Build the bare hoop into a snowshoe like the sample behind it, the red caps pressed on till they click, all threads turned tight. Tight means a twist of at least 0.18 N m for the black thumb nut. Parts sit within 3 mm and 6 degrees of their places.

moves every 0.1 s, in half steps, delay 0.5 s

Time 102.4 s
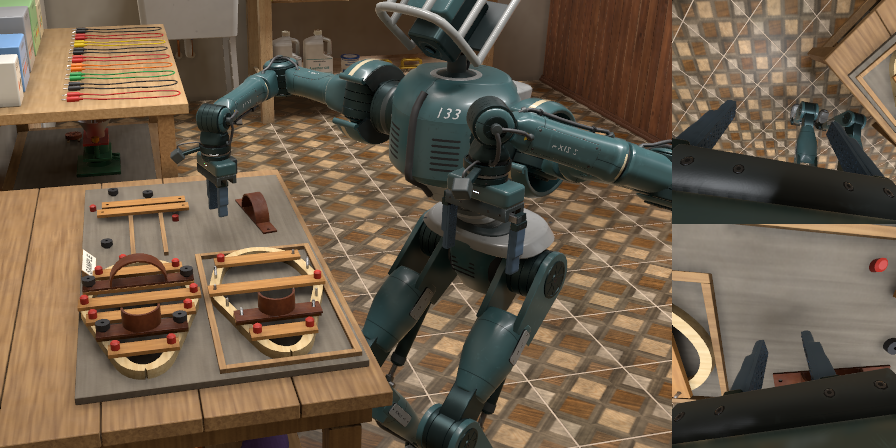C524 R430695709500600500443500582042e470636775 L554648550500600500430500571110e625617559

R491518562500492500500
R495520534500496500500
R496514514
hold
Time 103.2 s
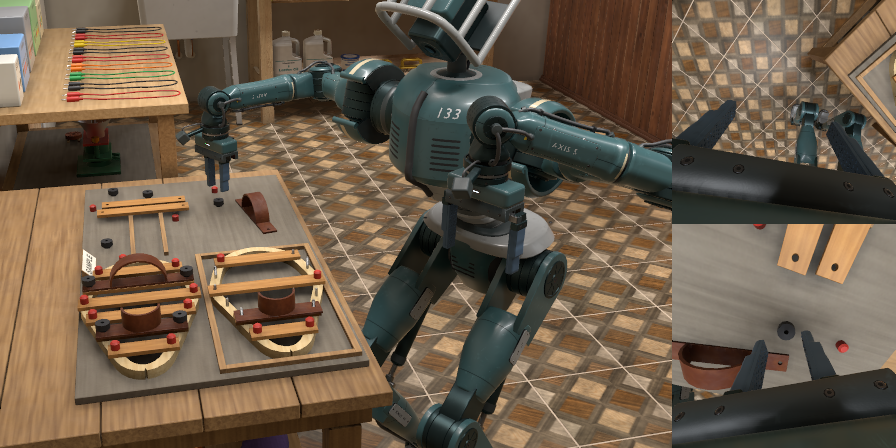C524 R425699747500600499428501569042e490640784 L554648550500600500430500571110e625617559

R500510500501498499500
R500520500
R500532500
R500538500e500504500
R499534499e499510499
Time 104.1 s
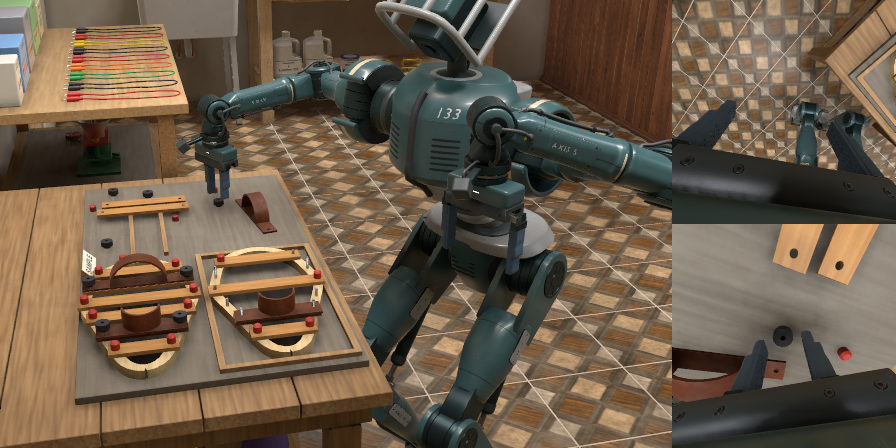C524 R425705747501600500427500568042e489640783 L554648550500600500430500571110e625617559

R500498500500500500460
R500500500500500500460
R500500500500500500460
R500500500500500500467
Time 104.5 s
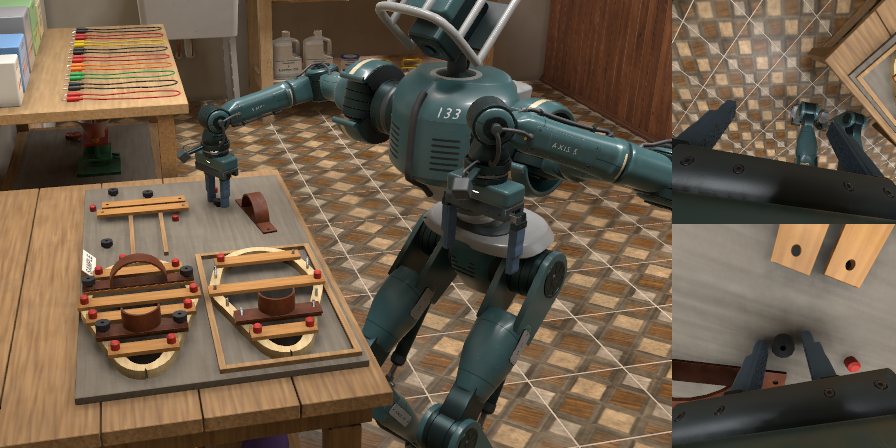C524 R425709747501600500427500568042e488640783 L554648550500600500430500571110e625617559

hold
hold
hold
hold
R500482500
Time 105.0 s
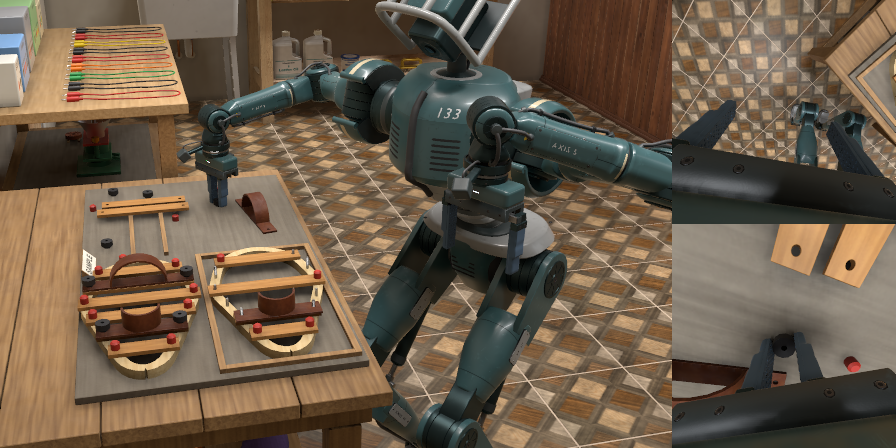C524 R425709747501600500427500568025e489640783 L554648550500600500430500571110e625617559

R502460496500496500500
R506438476500482500500
R511428450500464500500e489498497
R518440412500448500500e464496487
R522464384500438500500e443488478
R526486370500430500500e429486469
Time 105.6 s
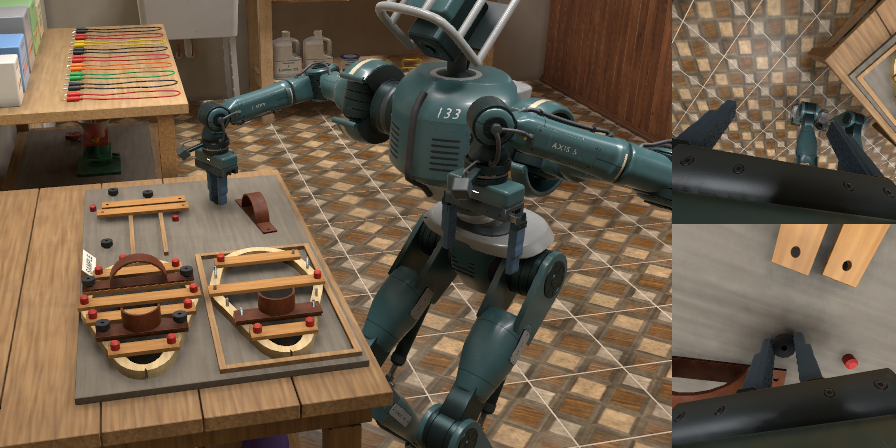C524 R425705747500600500426500568025e489640783 L554648550500600500430500571110e625617559

R529496367499426499500e419480460
R527502368499424499500e411476445
R529502370499420499500e407478432
R527500371500418500500
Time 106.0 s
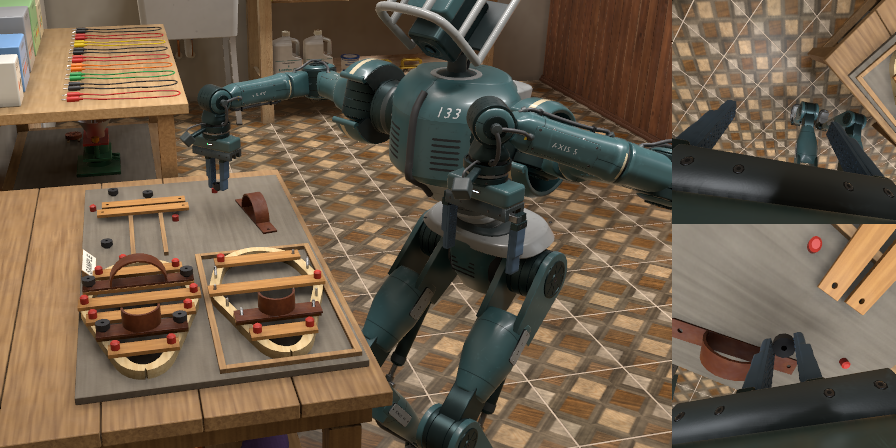C524 R428692730500600500407500538025e482638781 L554648550500600500430500571110e625617559

R528502373499418499500
R527502371499418499500
R527500374497418500500
R527500374497418500500e439474378
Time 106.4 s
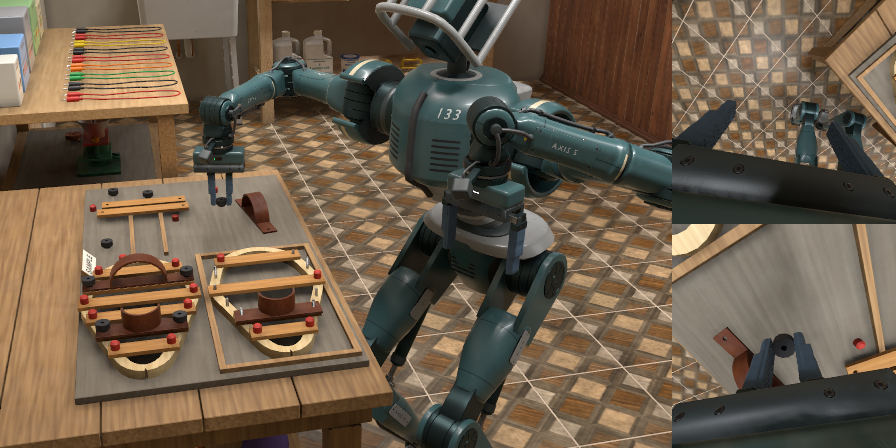C524 R434691701500600500402500481025e463633770 L554648550500600500430500571110e624617559

R528500376499418499500e450474375
R527500374500418500500e462482370
R529500370497418500500e475488367
R529500370497420500500
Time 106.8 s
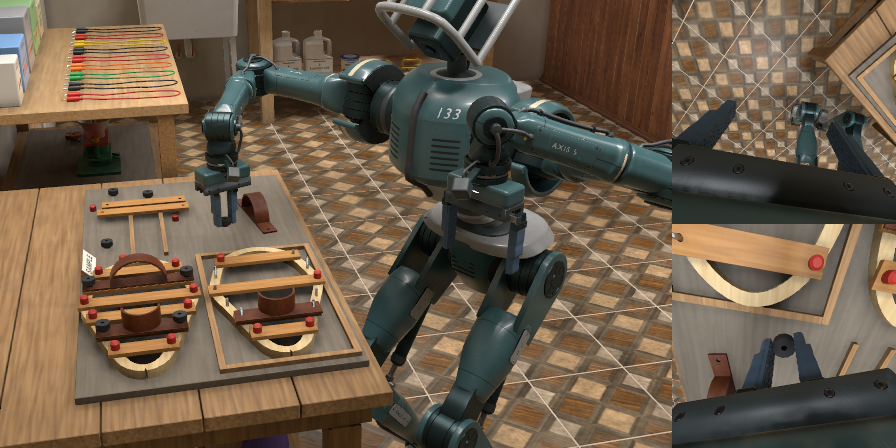C524 R439692674500600501431500427025e445628748 L554648550500600500430500571110e625617559

R529500370497422500500
R530500369499426501500
R529502370499432501500
R525506381499442499500
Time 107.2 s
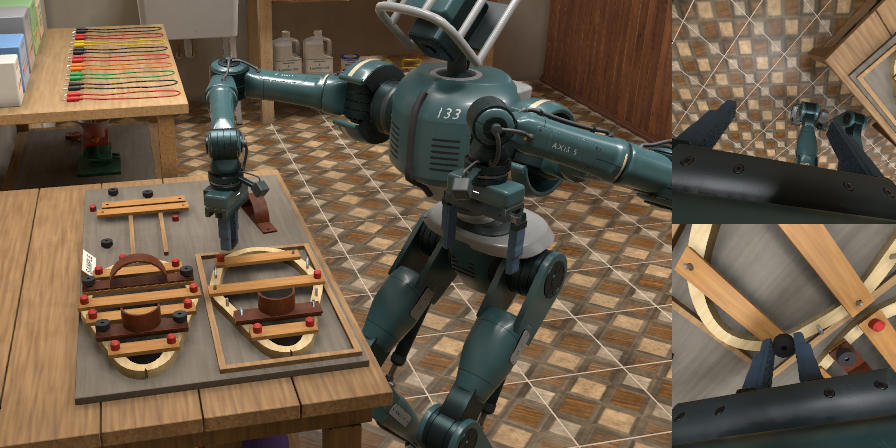C524 R444692647500600501486501401025e436623719 L554648550500600500430500571110e625617559

R521508398499452499500
R515514427499468501500
R507516456499484501500
R500512482
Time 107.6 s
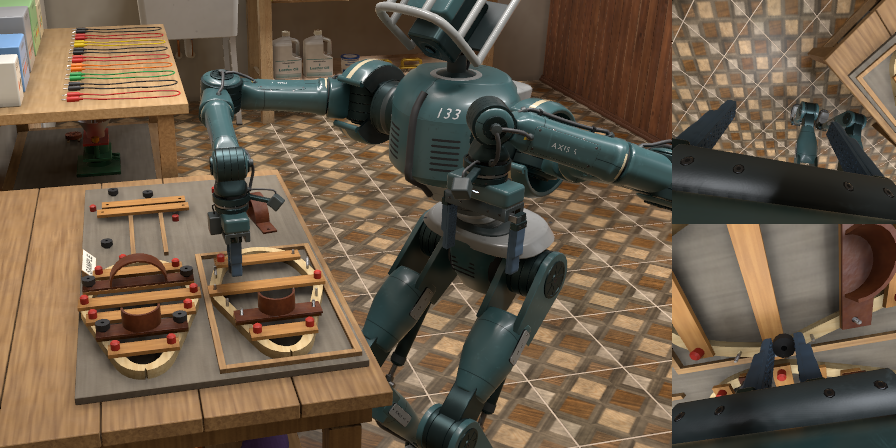C524 R450692619500600501541501409025e438624690 L554648550500600500430500571110e624617559

hold
R499500501499500501500
hold
hold
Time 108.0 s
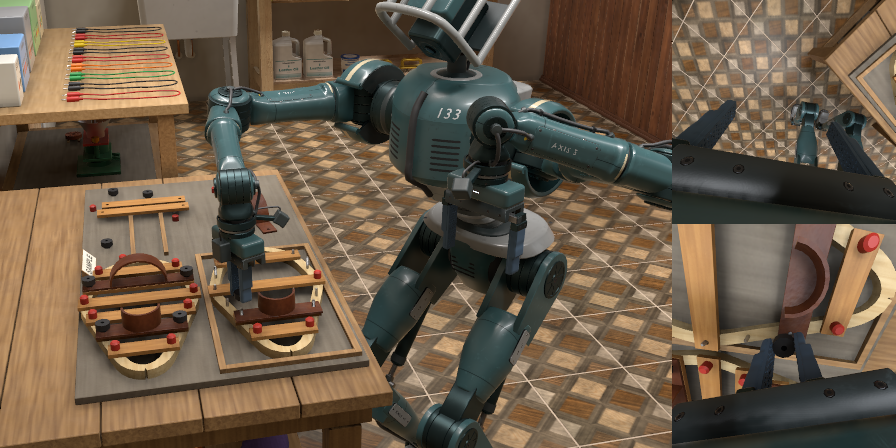C524 R453695602500600501563501422025e444628674 L554648550500600500430500571110e624617559

hold
hold
hold
hold
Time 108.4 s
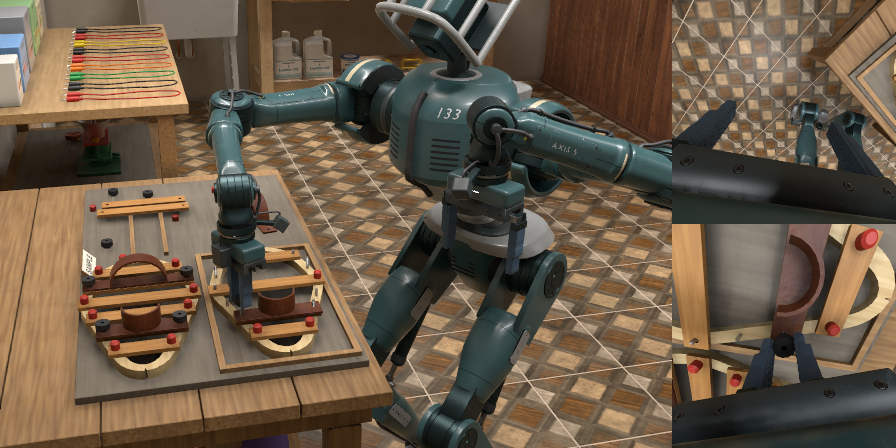C524 R453695601500600500563500423025e444628674 L554648550500600500430500571110e624617559

hold
R499502499
R499506499
R500510500
R501512501
R501512501
R500512500
R500516500
R500512500
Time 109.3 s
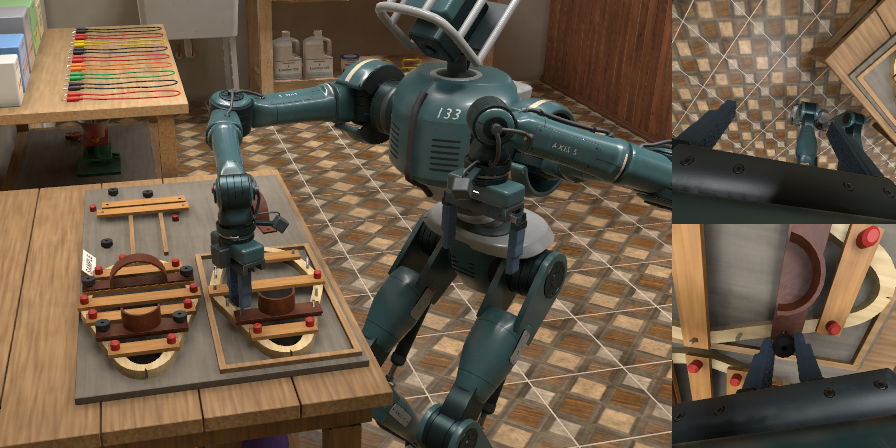C524 R453696601500600500563500422025e444628674 L554648550500600500430500571110e625617559

hold
R500502500
hold
hold
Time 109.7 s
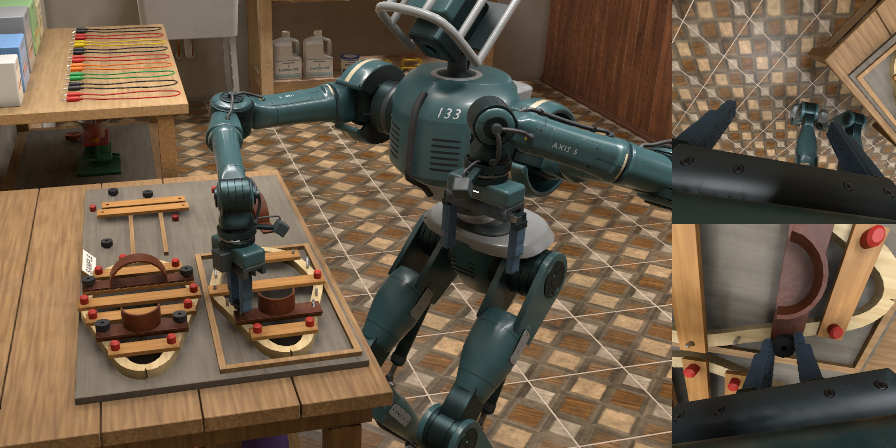C524 R453699601500600500563500422025e444630674 L554648550500600500430500571110e625617559

R500502500500522500500
R500502500501550499500e503494500
R500502500501578499500
R500502500501600499500
R500502500501608499500
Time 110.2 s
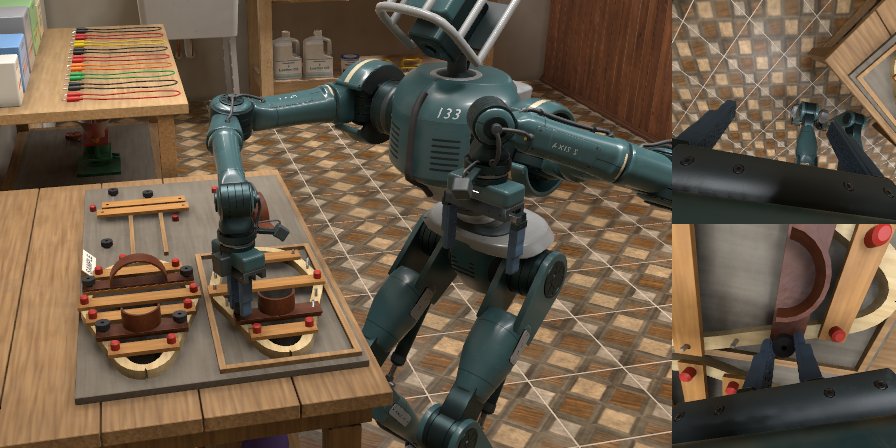C524 R453699601500600500563500422025e444630673 L554648550500600500430500571110e625617559

R500502500501612499500
R500502500501610499500
R500502500501612499500e502494496
R500502500501612499500
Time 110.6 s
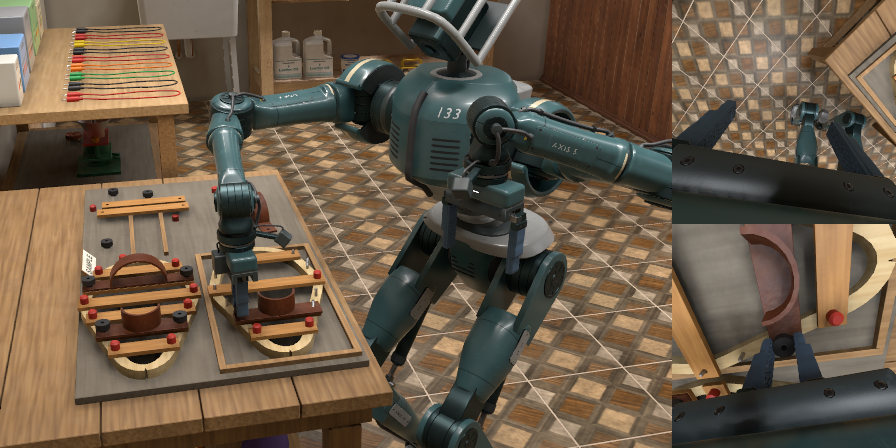C524 R453699601500600500514500401025e444629673 L554648550500600500430500571110e625617559

R499502499501612499500
R499502499501612499500
R499502499501610499500
R500502500501612499500e503490495
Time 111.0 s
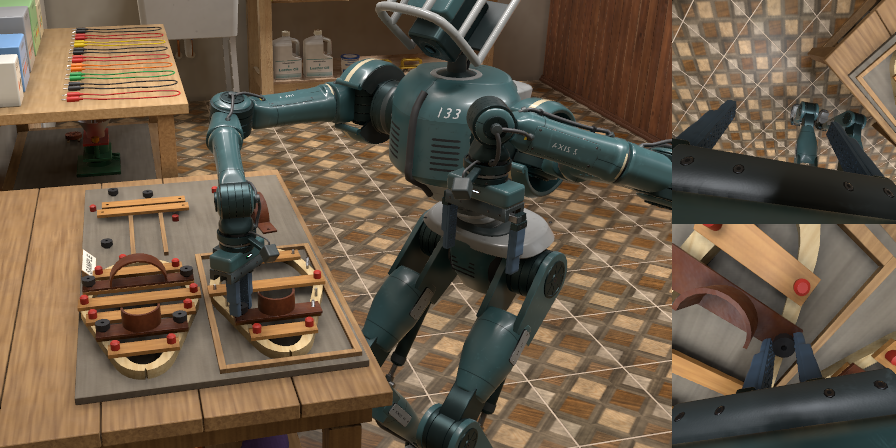C524 R453700601500600500437499422025e444628673 L554648550500600500430500571110e625617559

R500502500501614499500
R500502500500610497500
R500502500500612497500
R500502500500612497500
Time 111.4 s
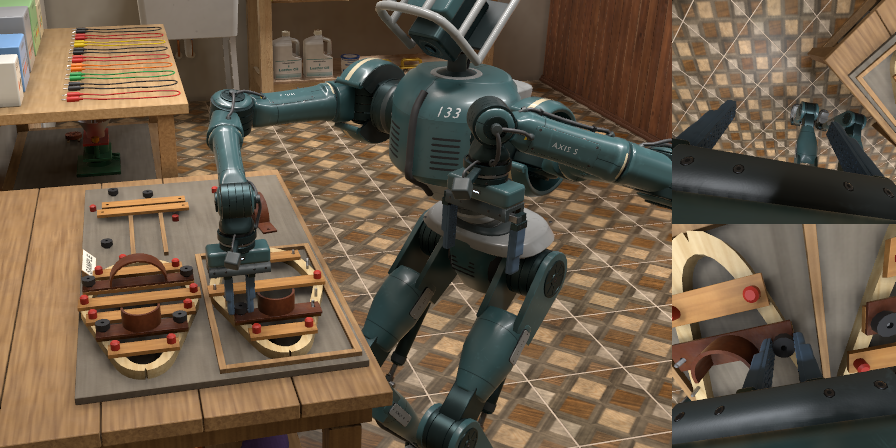C524 R453700601499600500400499494025e444628673 L554648550500600500430500571110e625617559

R499502499501612499500
R500502500501612499500
R500502500501610499500e503488497
R500502500501610499500
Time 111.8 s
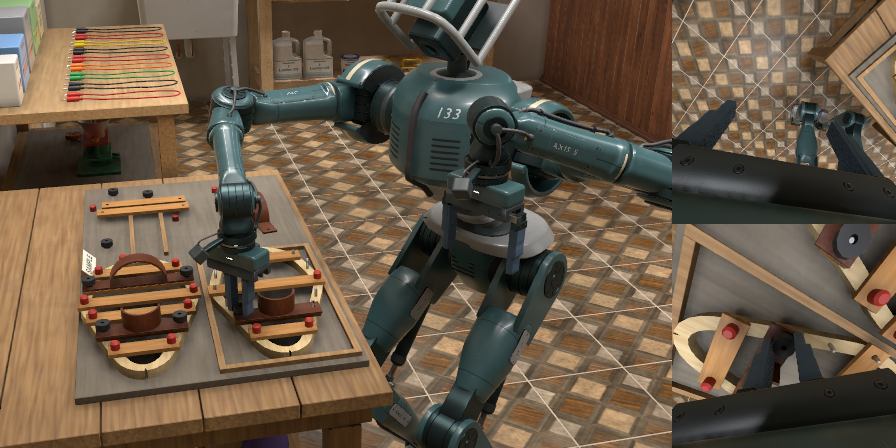C524 R453700601499600500429500570025e445626672 L554648550500600500430500571110e625617559

R500502500501606499500
R500502500501582499500
R500502500501554499500
R500502500501540499500
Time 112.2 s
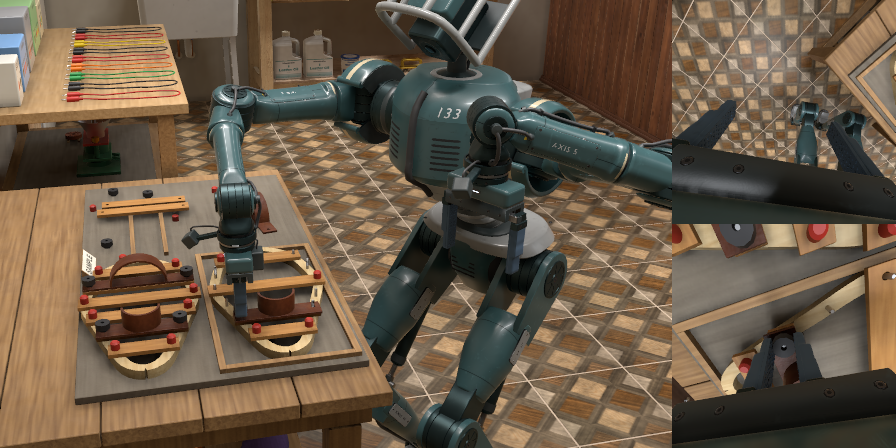C524 R453700601500600500504500600025e445624672 L554648550500600500430500571110e625617559

R500502500501536499500
R500502500501536499500
R500502500501538499500
R500502500501544499500
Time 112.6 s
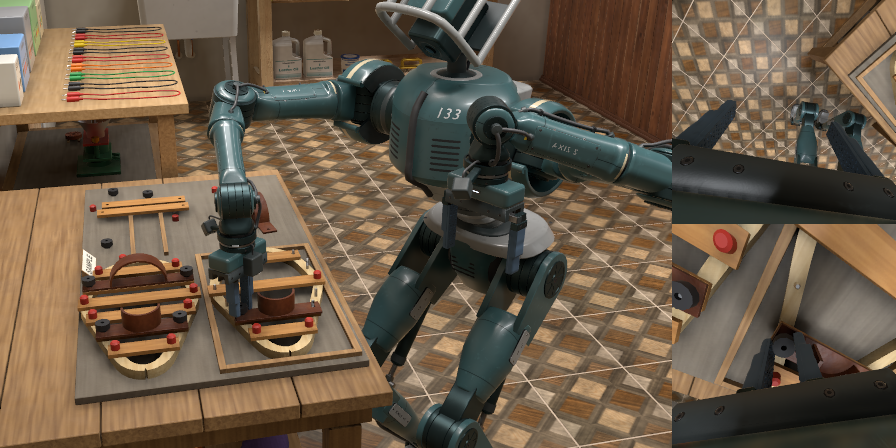C524 R453700601500600500560500580024e445623672 L554648550500600500430500571110e624617559

R500502500501548499500
R500502500501532499500
hold
hold
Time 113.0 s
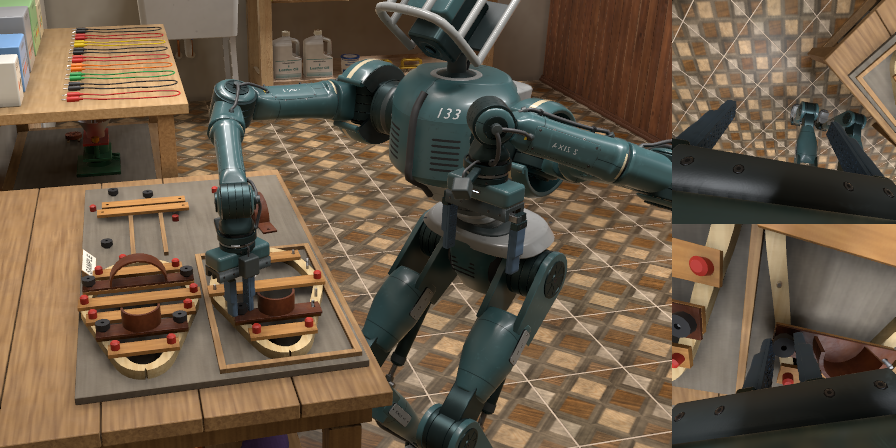C524 R453700601500600500580500560024e446622671 L554648550500600500430500571110e624617559

R500502500500498500510
R500502500500498500509
hold
hold
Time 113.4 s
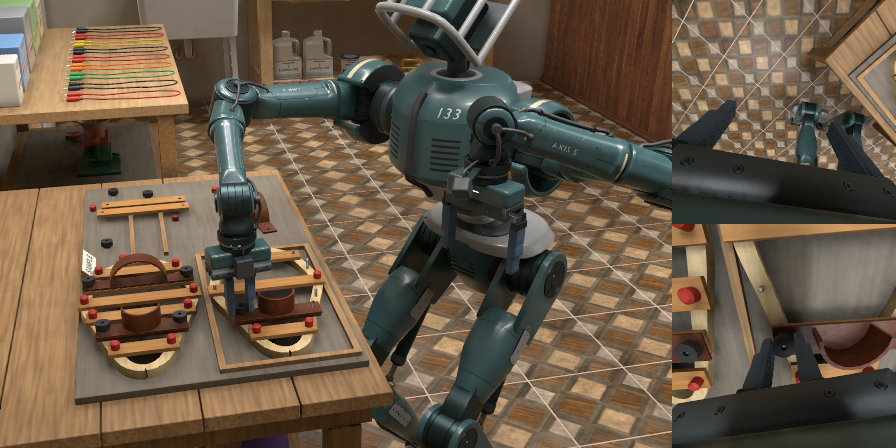C524 R453700601500600500592500540024e446622671 L554648550500600500430500571110e624617559

R500500500500496500500
R500500500500476500500
R500500500500450500500
R500500500499418499500
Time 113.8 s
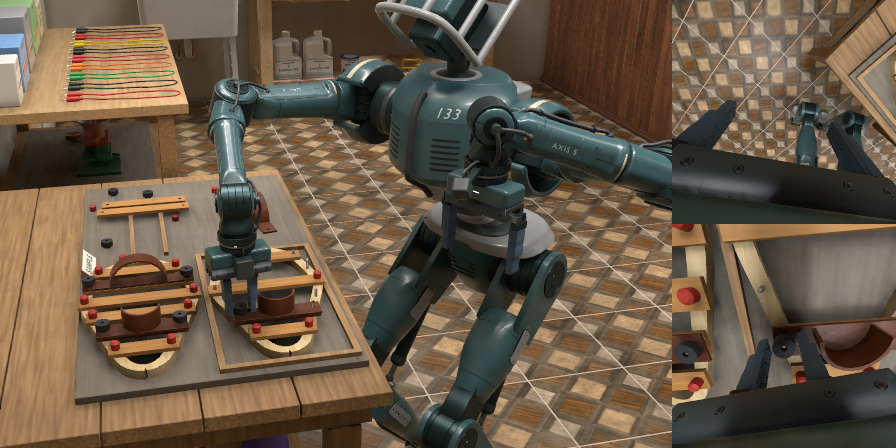C524 R453700601499600500592500540033e446622671 L554648550500600500430500571110e624617559

R500500500499394499500
R500500500499382501500
R500498500499380501500
R500500500499378501500e500500500
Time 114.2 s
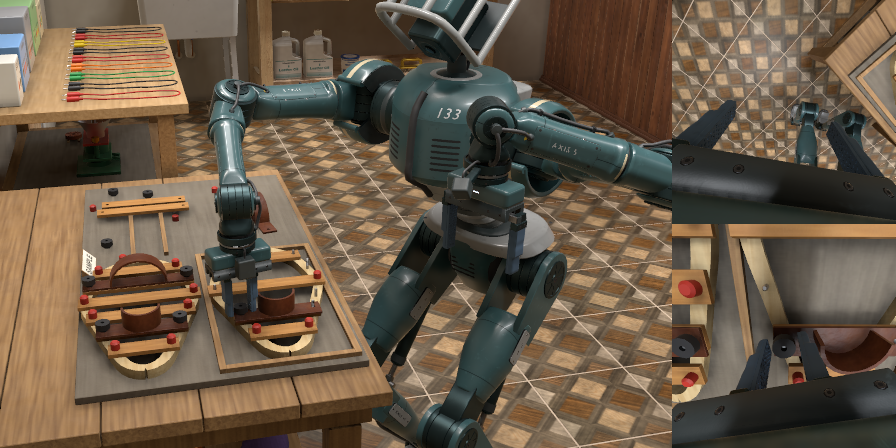C524 R453700601500600500582500557033e446623671 L554648550500600500430500571110e624617559

R499500501499380501500
R500500500499380501500
R500502500499378501500
R500500500499382501500
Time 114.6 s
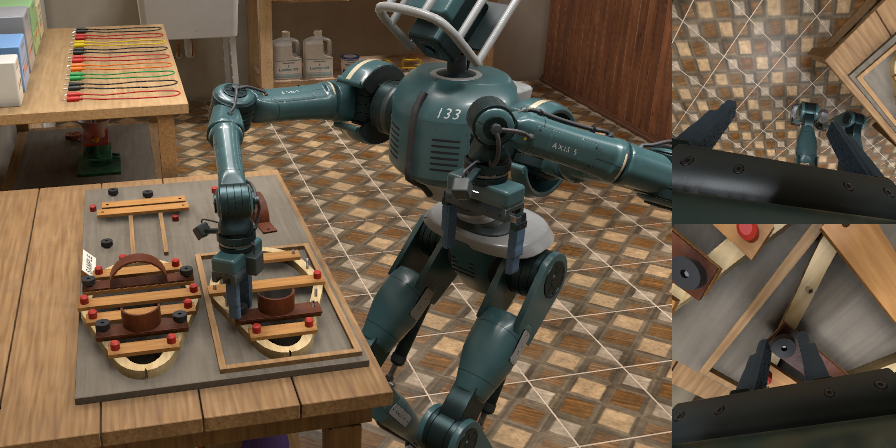C524 R453700601500600500513500599033e445625672 L554648550500600500430500571110e624617559

R500500500499380501500
R500500500500378500500
R500500500500380500500
R500500500499380501500
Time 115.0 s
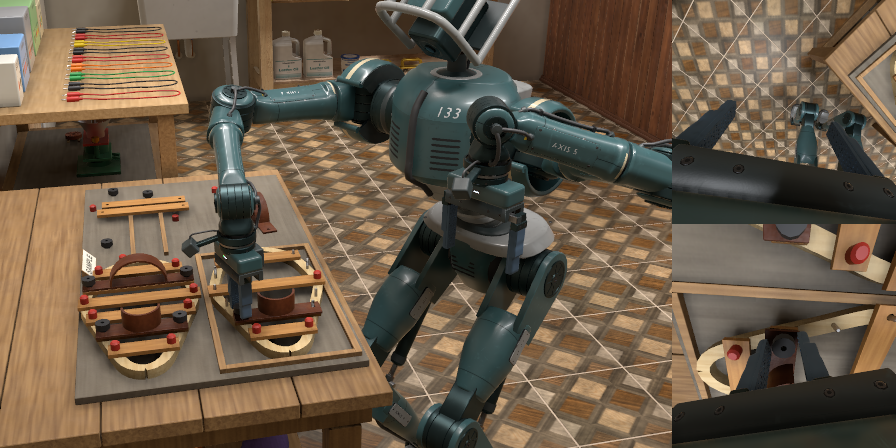C524 R453700601500600500431500572033e445626672 L554648550500600500430500571110e625617559

R500500500497380500500
R500500500500380500500
R500500500499378501500e500500500
R501500499499380501500
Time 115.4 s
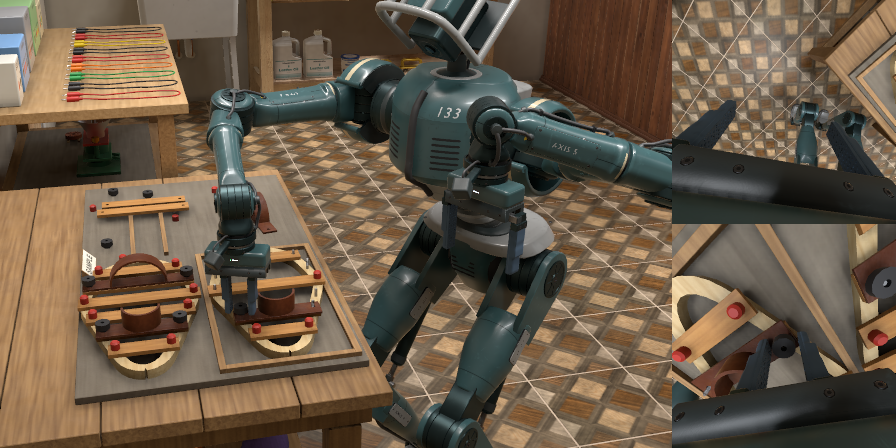C524 R453700601500600500400500491033e445628673 L554648550500600500430500571110e625617559

R500500500500378500500
R500500500500380500500
R500500500499380501500
R500500500499380501500
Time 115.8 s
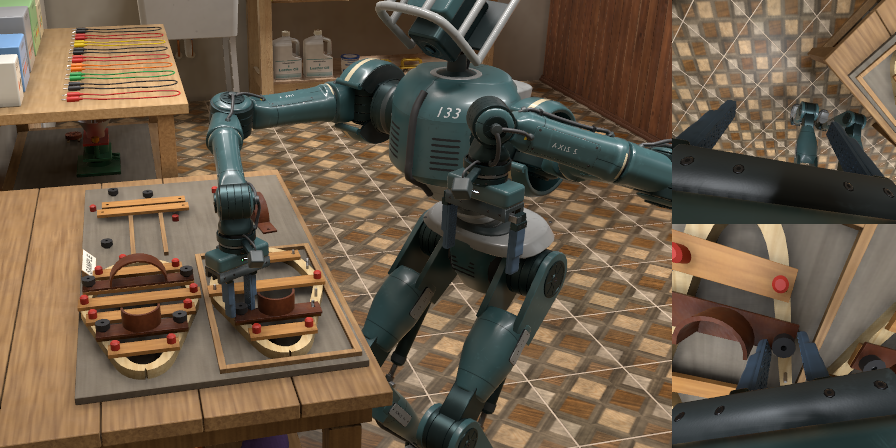C524 R453700601500600500444500417033e444629673 L554648550500600500430500571110e625617559

R500500500500380500500
R500500500500380500500
R500500500497384500500e497498500
R500500500497404500500
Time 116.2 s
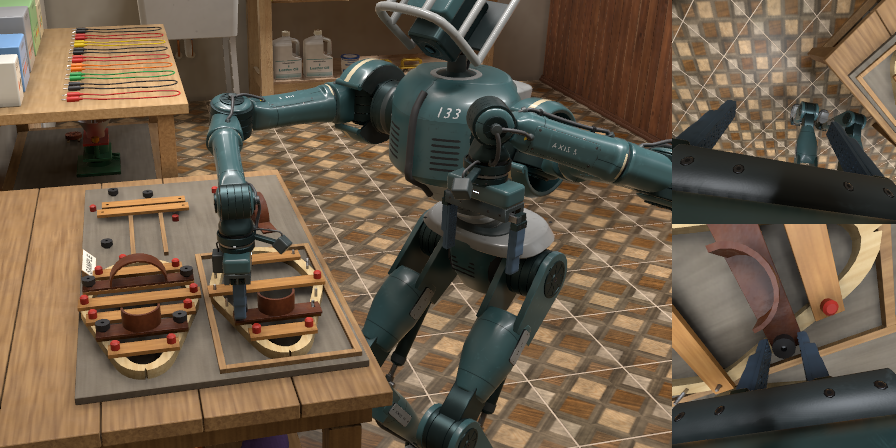C524 R453700601500600500531500405033e444630673 L554648550500600500430500571110e625617559

R500500500500432500467
R500500500501464501500
R500500500500488500500
hold
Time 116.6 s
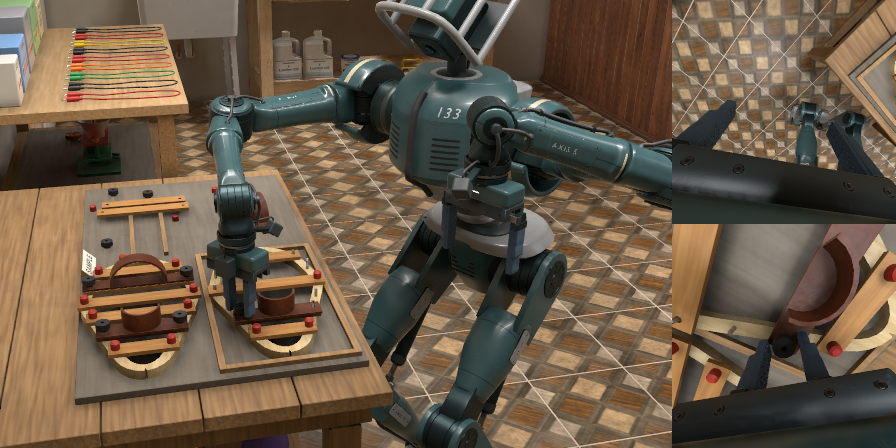C524 R453700601500600500593500464033e444631673 L554648550500600500430500571110e625617559

R500500500500504500500
R500500500500524500500
R500500500500552500500
R500500500501584499500
